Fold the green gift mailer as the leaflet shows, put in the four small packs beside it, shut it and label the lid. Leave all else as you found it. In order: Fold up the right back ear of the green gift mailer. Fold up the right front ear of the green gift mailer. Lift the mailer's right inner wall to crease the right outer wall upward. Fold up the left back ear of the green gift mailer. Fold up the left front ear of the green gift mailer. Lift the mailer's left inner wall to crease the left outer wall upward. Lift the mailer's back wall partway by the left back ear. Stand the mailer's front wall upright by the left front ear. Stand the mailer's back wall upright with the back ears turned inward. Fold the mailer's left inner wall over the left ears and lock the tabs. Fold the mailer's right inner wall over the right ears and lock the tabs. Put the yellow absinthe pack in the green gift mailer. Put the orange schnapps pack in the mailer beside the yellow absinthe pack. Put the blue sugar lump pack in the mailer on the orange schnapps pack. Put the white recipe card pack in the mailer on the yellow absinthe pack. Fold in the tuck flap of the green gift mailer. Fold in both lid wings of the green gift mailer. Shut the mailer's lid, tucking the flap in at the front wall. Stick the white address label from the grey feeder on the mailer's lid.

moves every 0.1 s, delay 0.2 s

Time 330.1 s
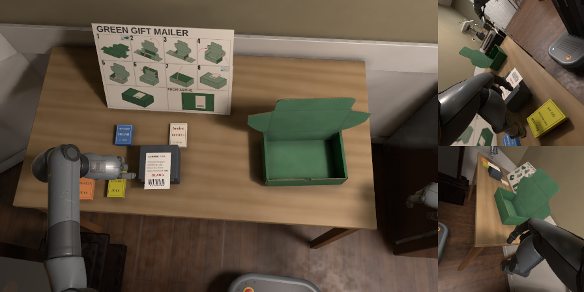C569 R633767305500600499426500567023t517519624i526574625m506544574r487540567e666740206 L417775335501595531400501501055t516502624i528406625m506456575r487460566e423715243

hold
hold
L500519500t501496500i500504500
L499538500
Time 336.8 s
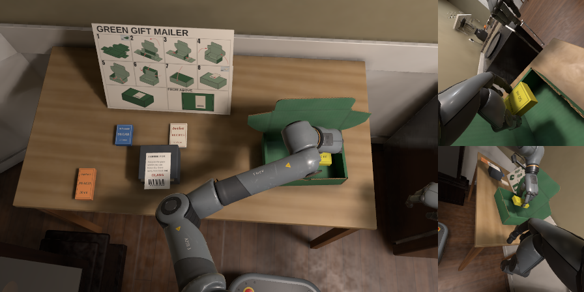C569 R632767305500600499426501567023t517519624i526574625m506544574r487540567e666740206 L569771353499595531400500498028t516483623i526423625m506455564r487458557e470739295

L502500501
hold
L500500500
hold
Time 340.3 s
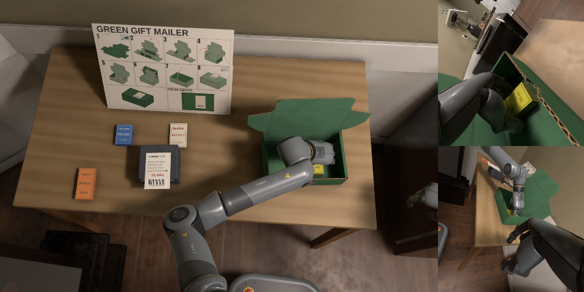C569 R633767305500600499426501567023t517519624i526574625m506544574r487540567e666740206 L570797353499595531400500498043t517494624i527413625m506456567r487459560e473747290

Lm500501504r500500503
hold
hold
L500490500m500500501
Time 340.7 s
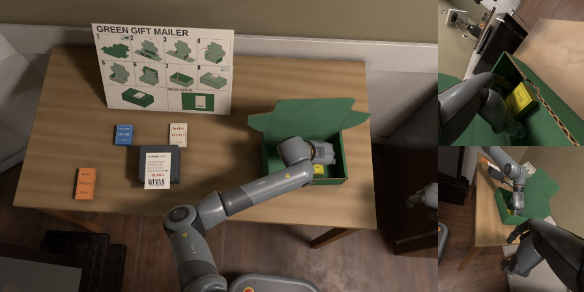C569 R633767305500600499426501567023t517519624i526574625m506544574r487540567e666740206 L570797353499595531400500498055t517503624i528405625m506456574r487460566e473747290

L500474500
L497458500500498500500
L493447500499496500500
L481450498498490500500
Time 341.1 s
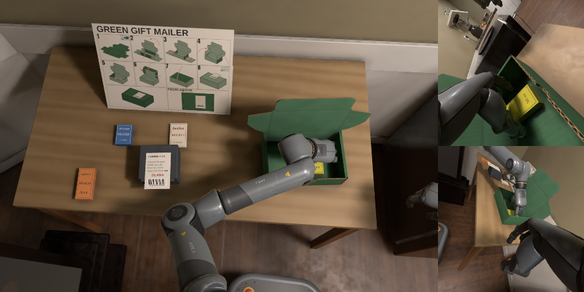C569 R633767305500600499426501567023t517519624i526574625m506544574r487540567e666740206 L570790353499595531400500498055t517503624i528405625m506457575r487460566e472746290

L462464497498481500500
L447481496497474499500
L440493495497470499500
L439499495497469499500
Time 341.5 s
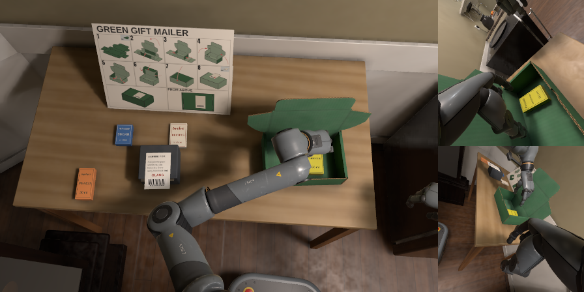C569 R633767305500600499426500567023t517519624i526574625m506544574r487540567e666740206 L559771352494596529403500478055t517503624i528405625m506456575r487460566e464741290

L439501495497469499500
L438501495497469499500
L437501495497469499500
L437501495498469499500
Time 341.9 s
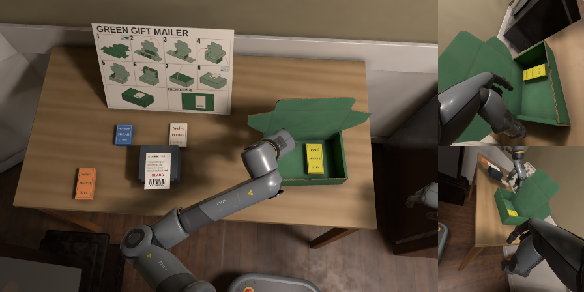C569 R633767305500600499426500567023t517519624i526574625m506544574r487540567e666740206 L532770349486597520422501437055t517503624i528405625m506456575r487460566e449743276

L437501495498469498500
L437501495498468498500
L437501495498468498500
L437501494499469498500
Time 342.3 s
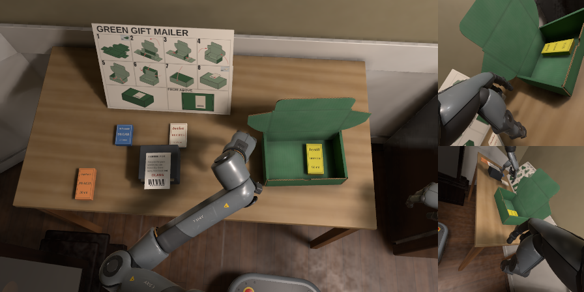C569 R633767305500600499426500567023t517519624i526574625m506544574r487540567e666740206 L505770346483598509458501409055t517503624i528405625m506456575r487460566e439741261

L436501494499469498500
L436501494499469498500
L436501495500468498500
L436502495500468499500
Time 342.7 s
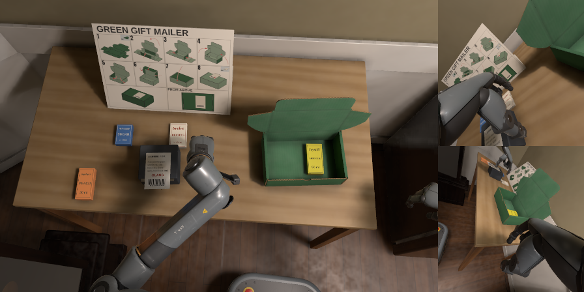C569 R633767305500600499426500567023t517519624i526574625m506544574r487540567e666740206 L479770344486599501502501400055t517503624i528405625m506456575r487460566e433740248

L435502494500468499500
L436501494501469498500
L436501493501469498500e500502491
L435502493501469499500e500501495
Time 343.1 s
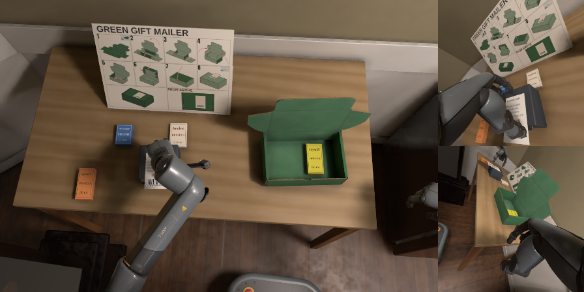C569 R633767305500600499426500567023t517519624i526574625m506544574r487540567e666740206 L452770341491599496547500412055t517503624i528405625m506456575r487460566e433741240

L435501494502468499500e501502499
L436501494502468499500e502502504
L436501493502469500500e502501508
L436502493503469500500e501500511
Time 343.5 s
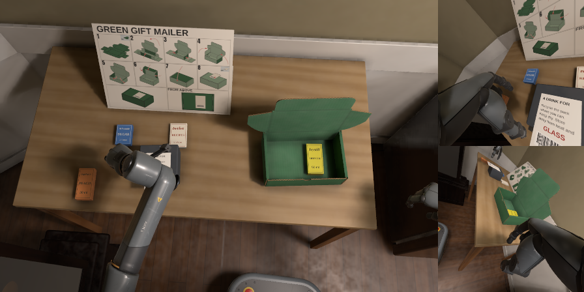C569 R633767305500600499426500567023t517519624i526574625m506544574r487540567e666740206 L425770338497600496581500441055t517503624i528405625m506456575r487460566e433742237

L436503493503468500500e501499515
L443512493502472500500e502500516
L456528495502478500500e504504513
L472531496501486500500
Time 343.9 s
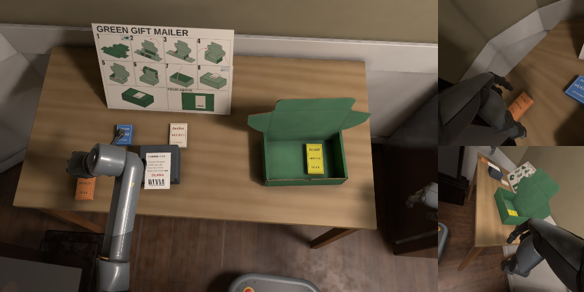C569 R633767305500600499426500567023t517519624i526574625m506544574r487540567e666740206 L399771336500600499599500483055t517503624i528405625m506456575r487460566e434742242

L488517497
L497505498
L500501499500500501500
hold
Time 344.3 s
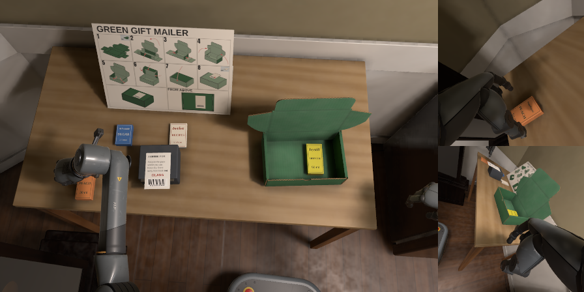C569 R632767305500600499426501567023t517519624i526574625m506544574r487540567e666740206 L389780335501600500600499500055t517503624i528405625m506456575r487460566e435744246

L499508500t500495500i499506500
L497522500
L496531499t500495500
L497531499t500495500i499505500
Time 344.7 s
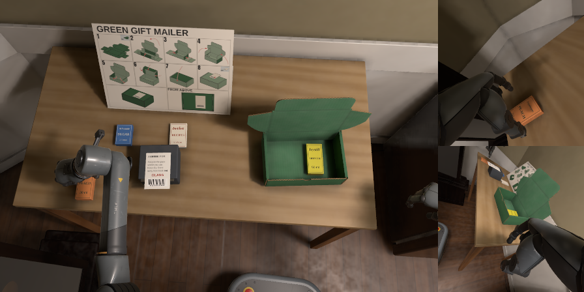C569 R633767305500600499426501567023t517519624i526574625m506544574r487540567e666740206 L389782335500600500600500500051t517500624i528408625m506456575r487460566e435744246

L498527500t500495500i499506500
L500523500t500495500
L500516500t500496500i499505500
L500507500t500497500i499505500
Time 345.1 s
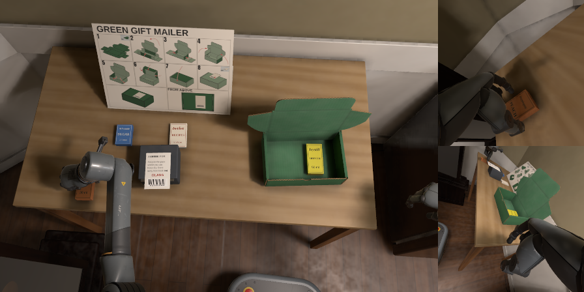C569 R633767305500600499426501567023t517519624i526574625m506544574r487540567e666740206 L387795334500600500600500500042t517494624i527415625m506456575r487460566e438747246

Lt500497500i500505500
L500500500500501500500t500497500i500505500
Lt500497500i500505500
Lt500497500i500505500
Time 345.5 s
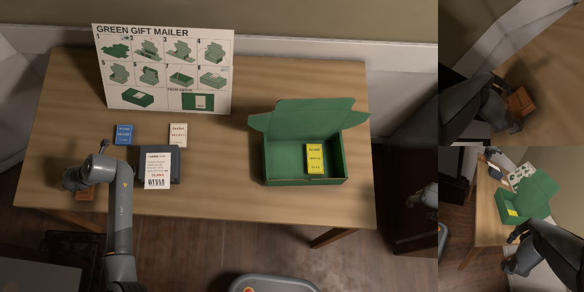C569 R633767305500600499426501567023t517519624i526574625m506544574r487540567e666740206 L387798335500600500600500499035t517490624i527420625m506456575r487460566e439748246

Lt500497500i500505500
Lt500501500i500499500
Lt500496500i500504499m500500499
Lt500491499i499509498m500500497r500500497
Lt501486499i499513498
Lm500500497r500500497
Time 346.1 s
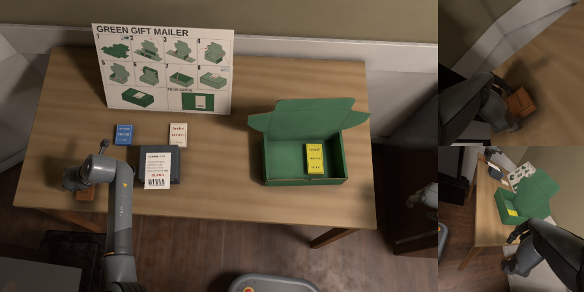C569 R633767305500600499426501567023t517519624i526574625m506544574r487540567e666740206 L387798335500600500600500499032t517489624i526424625m506456575r487460566e439748246

Lt502486499i499514498m500500497r500500497
L500486500m500500497r500500497
L500461500m500500497r500500497e491488497
L505443500500503500500m500500497r500500497e487484495
